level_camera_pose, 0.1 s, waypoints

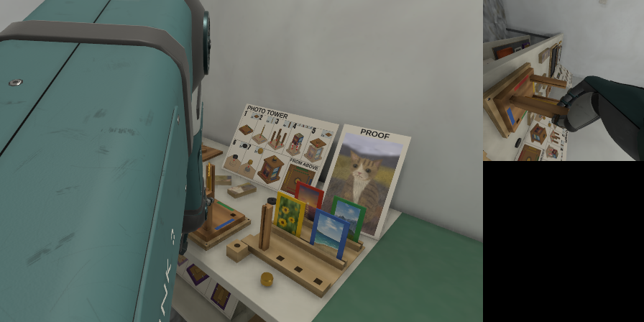R -74 380 660, 49 50 72, -74 -20 64, 15, tips 16 30 124, 21 60 126, 4 60 125. Base. Camera 535, 2 39 92, 100 -5 0
R482595415549550572426480564015t500500500i500500500m500500500 B500500500

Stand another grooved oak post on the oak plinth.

R482595417549555568426485565000t501519494i499486495m500495498
